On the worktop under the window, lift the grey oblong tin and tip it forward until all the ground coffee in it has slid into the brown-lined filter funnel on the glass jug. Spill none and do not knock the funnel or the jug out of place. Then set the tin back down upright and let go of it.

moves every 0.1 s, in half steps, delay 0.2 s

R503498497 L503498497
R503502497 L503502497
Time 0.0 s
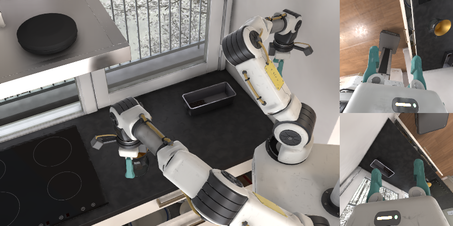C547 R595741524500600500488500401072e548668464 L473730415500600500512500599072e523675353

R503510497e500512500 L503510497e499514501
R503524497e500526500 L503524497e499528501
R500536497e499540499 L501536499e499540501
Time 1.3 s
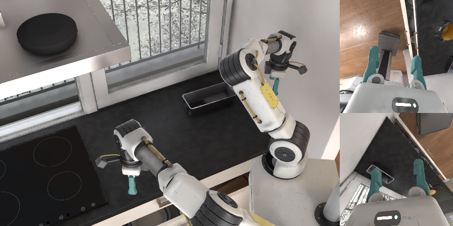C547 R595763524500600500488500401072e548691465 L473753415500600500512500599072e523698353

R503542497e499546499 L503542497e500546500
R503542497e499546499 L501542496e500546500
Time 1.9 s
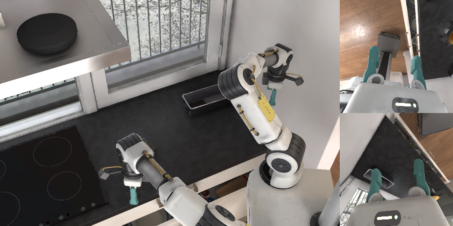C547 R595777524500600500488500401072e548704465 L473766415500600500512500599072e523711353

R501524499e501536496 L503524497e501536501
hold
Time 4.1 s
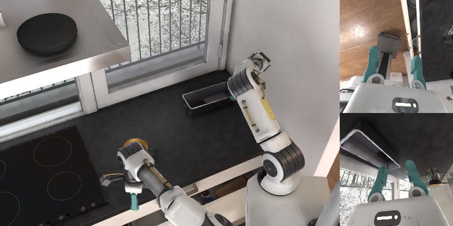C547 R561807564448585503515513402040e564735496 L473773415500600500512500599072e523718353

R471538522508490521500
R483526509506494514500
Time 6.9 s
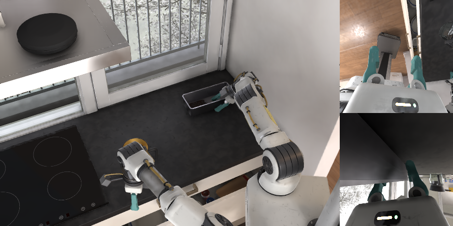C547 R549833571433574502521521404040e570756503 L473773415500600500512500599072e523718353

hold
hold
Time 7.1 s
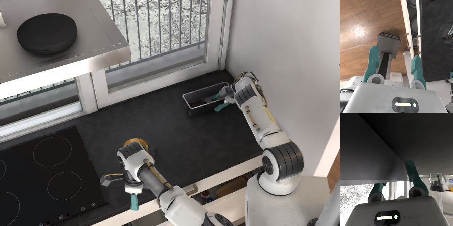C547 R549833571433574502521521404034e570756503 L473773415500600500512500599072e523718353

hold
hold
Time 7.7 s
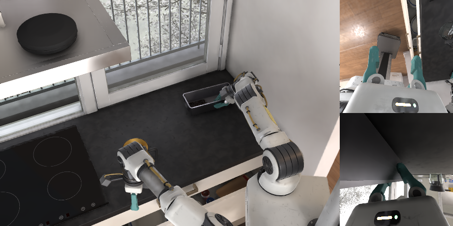C547 R550832571433574501521520404002e569755503 L473773415500600500512500599072e523718353

R476412496506482500500
R465408497510474498500
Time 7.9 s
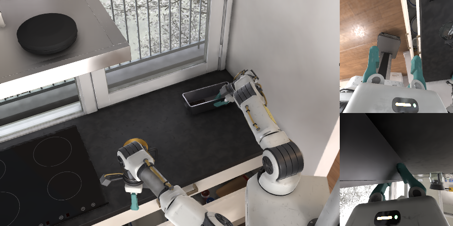C547 R549827571433574501522521405002e568751502 L473773415500600500512500599072e523718353

R450410497516466498500
R445416494518464498500
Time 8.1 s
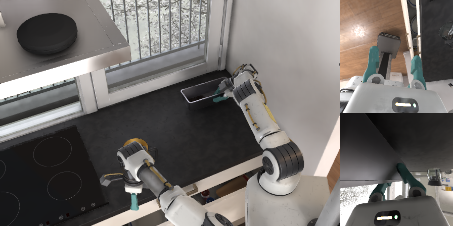C547 R546819571433575498528522407002e566747501 L473773415500600500512500599072e523718353

R437422487520466500500
R432424482523468499500
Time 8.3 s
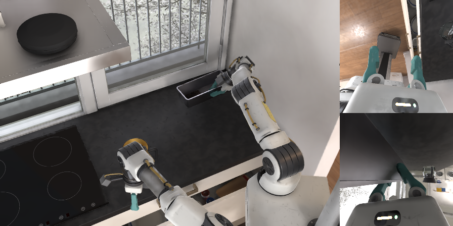C547 R541810571435576494539527412002e565745500 L473773415500600500512500599072e523718353

R424428475523468499500
R420432468524468501500
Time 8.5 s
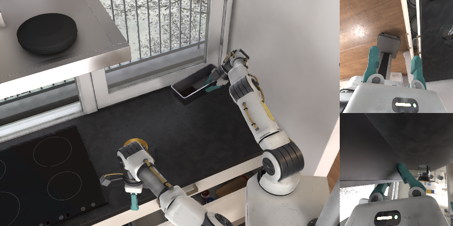C547 R535803570436577492549532419002e562741497 L473773415500600500512500599072e523718353

R416438461523468502500
R413442455523470505500
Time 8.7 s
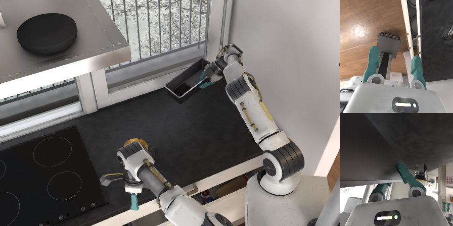C547 R527797568438578491558537428002e558737494 L473773415500600500512500599072e523718353

R410446453520470505500
R411452448520472505500
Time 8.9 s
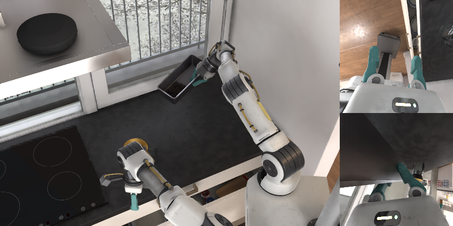C547 R518791564439578490565543437002e554733490 L473773415500600500512500599072e523718353

R408458446520472505500
R408464443520472508500
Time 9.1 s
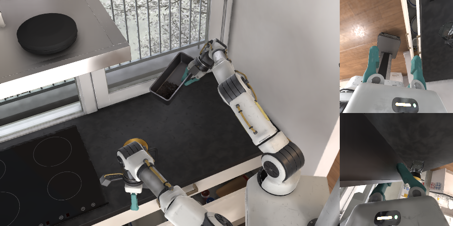C547 R509786559439578489570548447002e550731486 L473773415500600500512500599072e523718353

R408466440519472509500
R409470438517474511500
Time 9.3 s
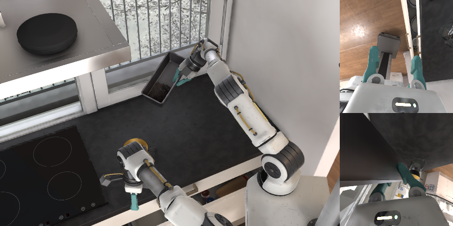C547 R500783554439578489574552457002e547728482 L473773415500600500512500599072e523718353

R409476436516476510500
R408482434516476510500
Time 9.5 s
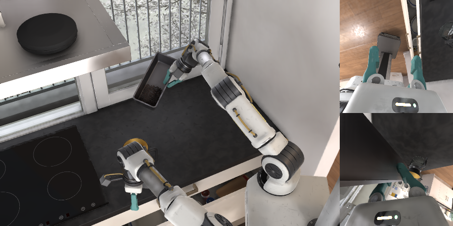C547 R491780549437577488576557468003e544727479 L473773415500600500512500599072e523718353

R409486436514476511500
R414490437514476511500
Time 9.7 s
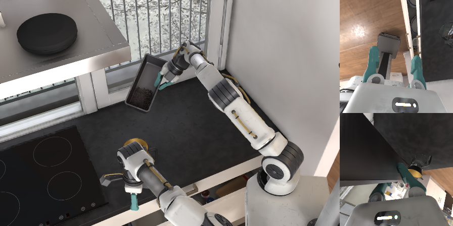C547 R482779543437576487577560477003e542726475 L473773415500600500512500599072e523718353

R428492445512480511500
R447496455509484508500
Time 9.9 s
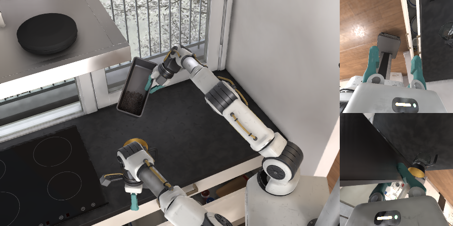C547 R472778536435575485576563487003e539727473 L473773415500600500512500599072e523718353

R465496470506490506500
hold
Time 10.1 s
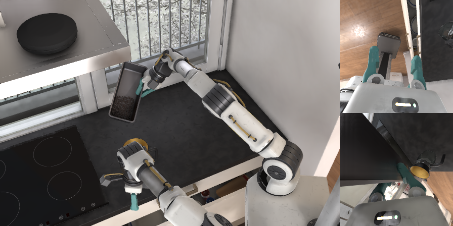C547 R465778531434574484575566494003e538728471 L473773415500600500512500599072e524718353

hold
R504496498500500503500
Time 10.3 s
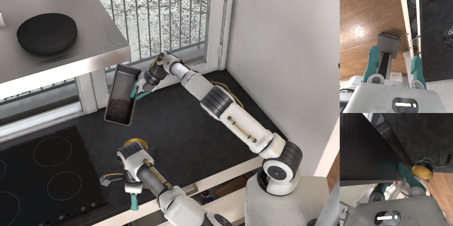C547 R462778529434573483575566498003e537728471 L473773415500600500512500599072e524718353

hold
hold
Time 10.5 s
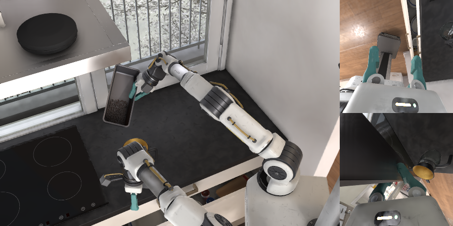C547 R462778529434573483575567498003e537728471 L473773415500600500512500599072e524718353

hold
hold
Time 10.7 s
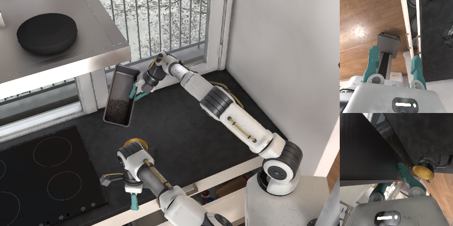C547 R462778529434573483574567498003e537728471 L473773415500600500512500599072e524718353

R503494497
hold
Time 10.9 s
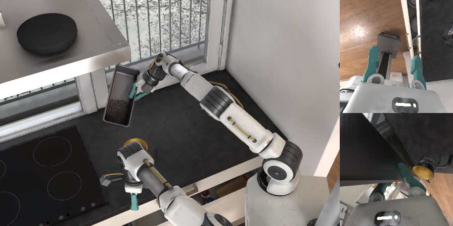C547 R462778529434573483574567498003e537728471 L473773415500600500512500599072e523718353

hold
R505494491507500507500e507482493
R510494487514500514500
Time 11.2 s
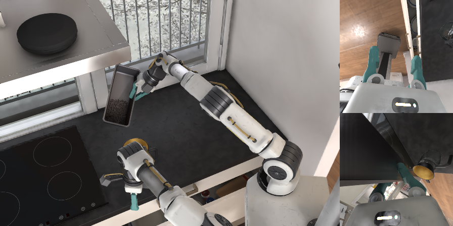C547 R462778529434573483574567498003e537728471 L473773415500600500512500599072e523718353

R514496477522498521500
R519500471527496523500
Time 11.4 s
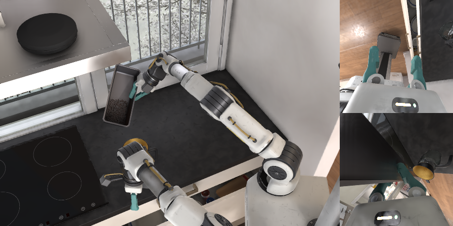C547 R462778529432572485573569500003e538724469 L473773415500600500512500599072e524718353

R519506466529494525500
R519508466530494523500
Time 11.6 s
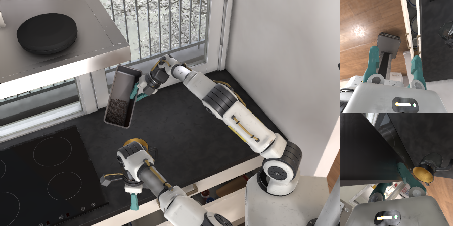C547 R463778527427568490567574506003e540719465 L473773415500600500512500599072e524718353

R518508467529494525500
R518508470527492523500
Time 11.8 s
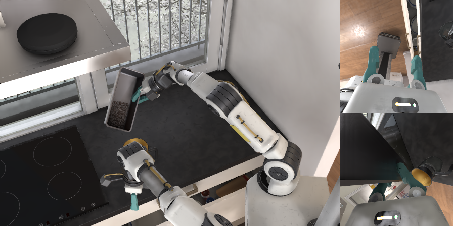C547 R465779523422562495561578515003e542715462 L473773415500600500512500599072e523718353

R515506476526492522500
R511504480525490523500
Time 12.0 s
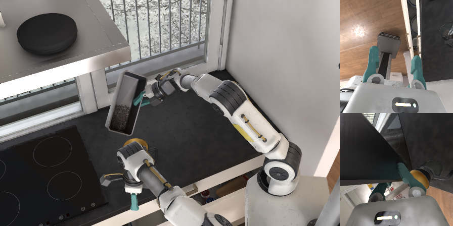C547 R467780521417556500554581523003e544712460 L473773415500600500512500599072e523718353

R508502483525490523500
R505500483522490524500
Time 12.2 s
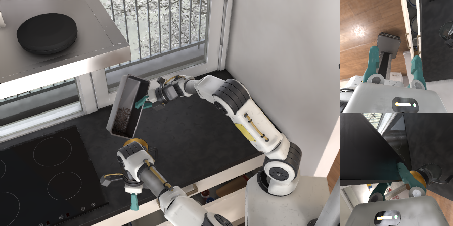C547 R468781518413550502548582532003e545711460 L473773415500600500512500599072e523718353

R507500484522490524500
R508500486522490524500
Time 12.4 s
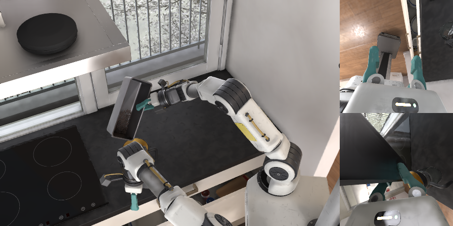C547 R468782517410543503540582540003e545712460 L473773415500600500512500599072e523718353

R510500484522490524500
R510498484520490522500
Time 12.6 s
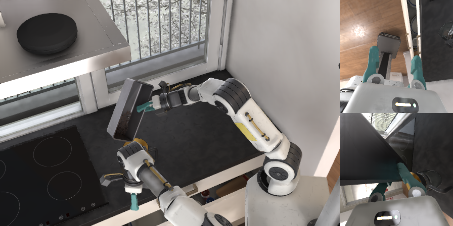C547 R469782516407535503533582547003e545712461 L473773415500600500512500599072e523718353

R510496484519492524500
R511496486519492524500
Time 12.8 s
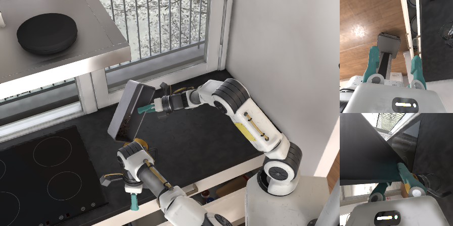C547 R469782514404528502525580554003e544713462 L473773415500600500512500599072e523718353

R511494486517492522500
R510494487515492519500
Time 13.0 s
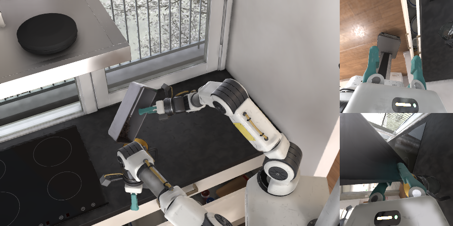C547 R470782513402521501517578560003e543715463 L473773415500600500512500599072e523718353

R508494488513492518500
R510494490512494517500
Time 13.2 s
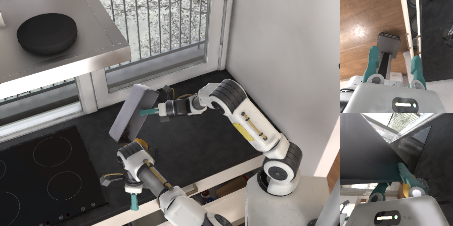C547 R471782512401514500510575565003e543716464 L473773415500600500512500599072e523718353

R508494491510494515500
R508496491509494517500
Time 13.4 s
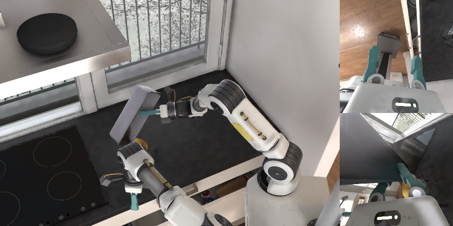C547 R472782511400508498504573569003e542717465 L473773415500600500512500599072e523718353

R508496491509494517500
R510498493510494515500
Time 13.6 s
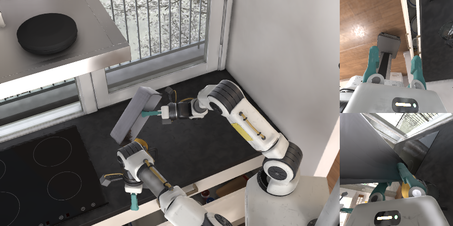C547 R472782511400504496500570571003e541719466 L473773415500600500512500599072e523718353

R508496494510494515500
R508498494509494517500
